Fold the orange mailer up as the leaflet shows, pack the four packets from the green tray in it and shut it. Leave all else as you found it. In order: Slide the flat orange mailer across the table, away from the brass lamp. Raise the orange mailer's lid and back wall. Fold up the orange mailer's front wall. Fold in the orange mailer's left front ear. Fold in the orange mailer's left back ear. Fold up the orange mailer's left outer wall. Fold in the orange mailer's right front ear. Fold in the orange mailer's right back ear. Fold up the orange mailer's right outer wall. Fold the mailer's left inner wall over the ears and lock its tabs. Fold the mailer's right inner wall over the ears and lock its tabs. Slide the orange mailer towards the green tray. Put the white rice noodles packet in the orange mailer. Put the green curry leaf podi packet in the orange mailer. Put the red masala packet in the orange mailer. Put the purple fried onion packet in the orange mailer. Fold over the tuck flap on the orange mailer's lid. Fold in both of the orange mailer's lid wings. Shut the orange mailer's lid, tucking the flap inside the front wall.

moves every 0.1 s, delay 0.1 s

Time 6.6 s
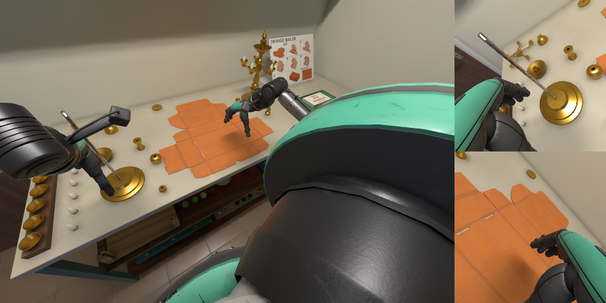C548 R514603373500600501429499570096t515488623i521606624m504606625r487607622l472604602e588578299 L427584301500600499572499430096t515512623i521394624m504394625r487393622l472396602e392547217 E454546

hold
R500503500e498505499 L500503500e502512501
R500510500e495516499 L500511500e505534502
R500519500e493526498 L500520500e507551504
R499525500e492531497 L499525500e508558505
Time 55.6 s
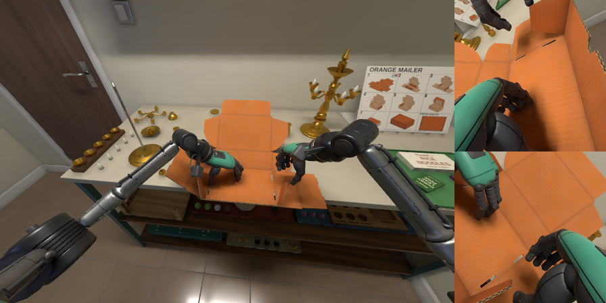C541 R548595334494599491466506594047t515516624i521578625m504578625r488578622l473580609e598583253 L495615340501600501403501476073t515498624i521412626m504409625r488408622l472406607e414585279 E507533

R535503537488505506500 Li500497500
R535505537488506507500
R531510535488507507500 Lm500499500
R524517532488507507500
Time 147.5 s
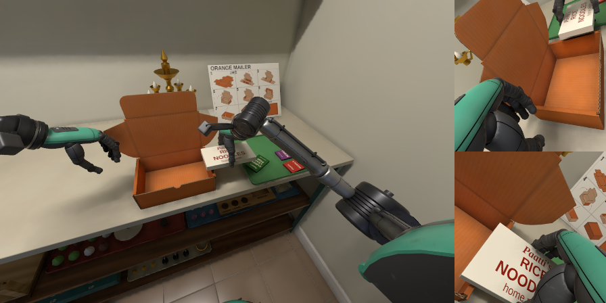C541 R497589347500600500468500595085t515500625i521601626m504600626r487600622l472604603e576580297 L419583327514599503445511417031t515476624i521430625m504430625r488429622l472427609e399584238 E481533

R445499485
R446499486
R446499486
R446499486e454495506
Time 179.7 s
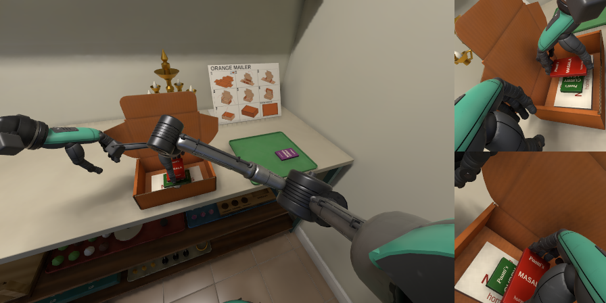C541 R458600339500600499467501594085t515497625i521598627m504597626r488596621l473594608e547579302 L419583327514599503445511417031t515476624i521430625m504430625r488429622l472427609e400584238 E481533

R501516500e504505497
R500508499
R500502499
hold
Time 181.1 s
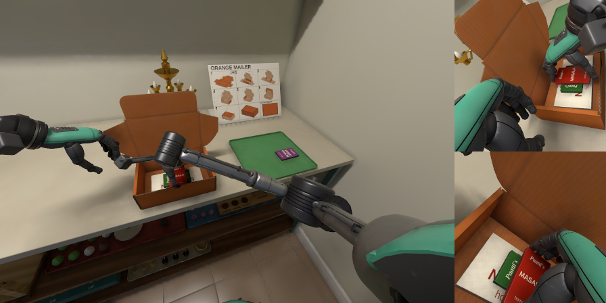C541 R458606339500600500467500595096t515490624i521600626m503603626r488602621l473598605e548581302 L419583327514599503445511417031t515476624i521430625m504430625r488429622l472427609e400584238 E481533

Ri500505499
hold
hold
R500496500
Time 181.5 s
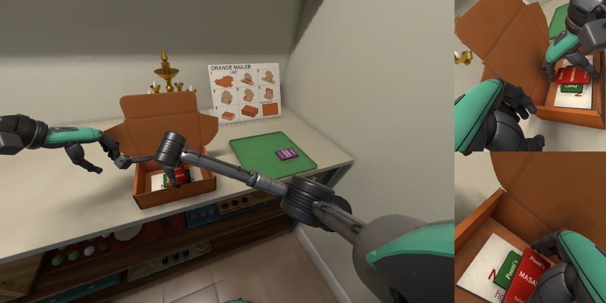C541 R458605339500600500467500595096t515488623i521604625m504606626r488606621l472602603e548581302 L419583327514599503445511417031t515476624i521430625m504430625r488429622l472427609e400584238 E481533

R500479500i500502499
R502462500
R516460503
R531469507
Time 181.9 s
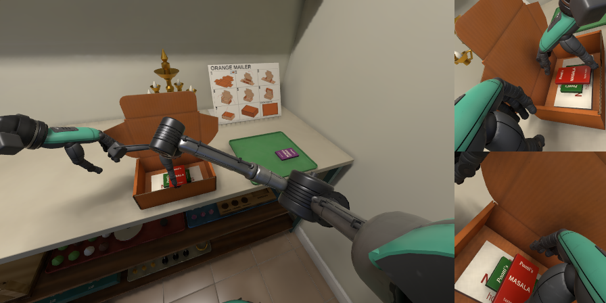C541 R461593340500600500467500594096t515488623i521602625m504606626r488606621l472602603e549577304 L419583327515599503445511417031t515476624i521430625m504430625r488429622l472427609e400584238 E481533

R535483508
R532494507e528497500
R530499506
R529500506
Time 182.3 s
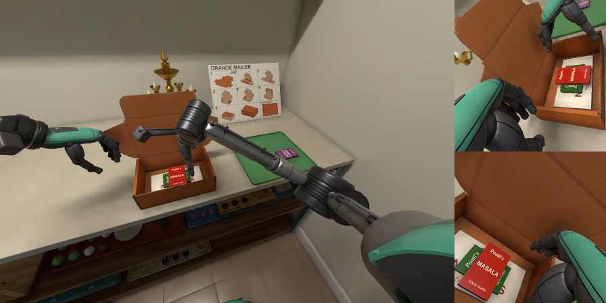C541 R475589343500600500467499594096t515488623i521602626m504606626r488606621l472602603e560576304 L419583327514599503445511417031t515476624i521430625m504430625r488429622l472427609e400584238 E481533

R529500506
R529499506
R530499507
R530499506
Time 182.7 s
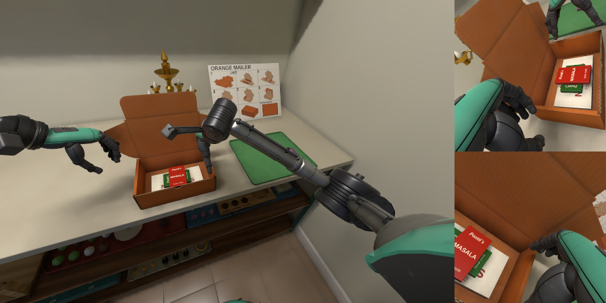C541 R488589345500600500467499594096t515488623i521602626m504606626r488606621l472602603e572576301 L419583327515599503445511417031t515476624i521430625m504430625r488429622l472427609e400584238 E481533

R529499506
R529500507499499500500
R529500507
R529499507
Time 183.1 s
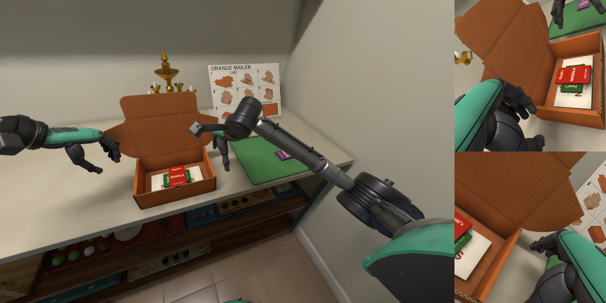C541 R501588348500600500466500594096t515488623i521602626m504606626r488606621l472602603e583574297 L419583327515599503445511417031t515476624i521430625m504430625r488429622l472427609e400584238 E481533

R529500509
R529501510e524489490
R528502511
R528502511
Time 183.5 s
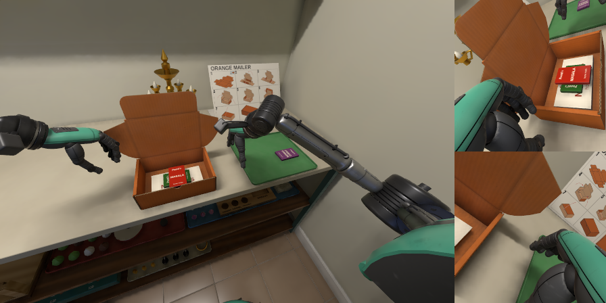C541 R513589352500600500466500594096t515488623i521602626m504606626r488606621l472602603e593570293 L419583327515599503445511417031t515476624i521430625m504430625r488429622l472427609e400584238 E481533

R528502512
R527502512
R527503513
R527502513
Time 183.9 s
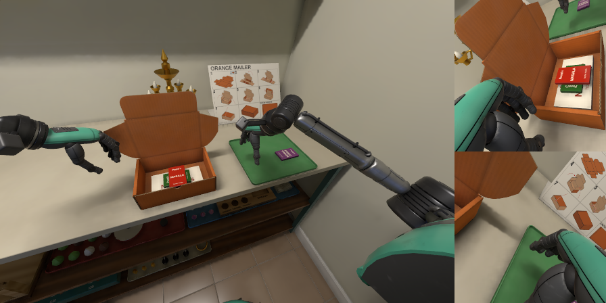C541 R526590358500600500466500594096t515488623i521602626m504606626r488606621l472602603e601566288 L419583327515599503445511417031t515476624i521430625m504430625r488429622l472427609e400584238 E481533

R528502513
R528503512500499500500
R527503512
R527502513
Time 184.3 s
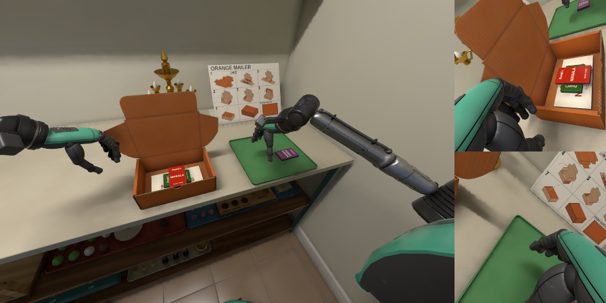C541 R537591363500600500465500594096t515488623i521602626m504606626r488606621l472602603e607561284 L419583327514599503445511417031t515476624i521430625m504430625r488429622l472427609e400584238 E481533

R527502513
R527502513
R528503512
R528502512
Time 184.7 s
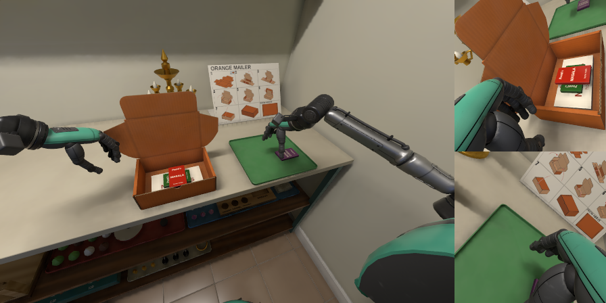C541 R549592369500600500465500594096t515488623i521602626m504606626r488606621l472602603e611557281 L419583327514599503445511417031t515476624i521430625m504430625r488429622l472427609e400584238 E481533

R527502512
R527502513
R527503513
R527505512
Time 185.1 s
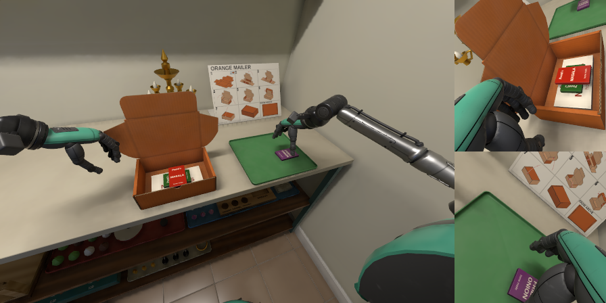C541 R561594374500600499465500594096t515488623i521602626m504606626r488606621l472602603e612554279 L419583327514599503445511417031t515476624i521430625m504430625r488429622l472427609e400584238 E481533

R528514512
R527523512501499499500
R517518508
hold
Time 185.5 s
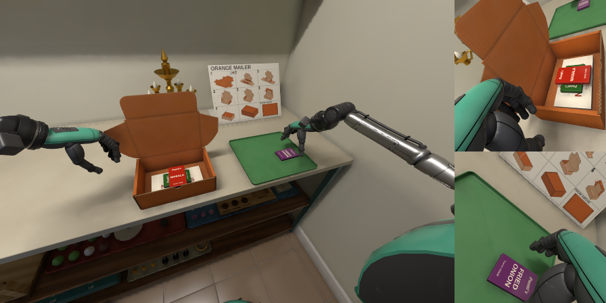C541 R571601379500600500464500593096t515488623i521602626m504606626r488606621l472602603e612555279 L419583327514599503445511417031t515476624i521430625m504430625r488429622l472427609e399584238 E481533

hold
R499499499
hold
hold
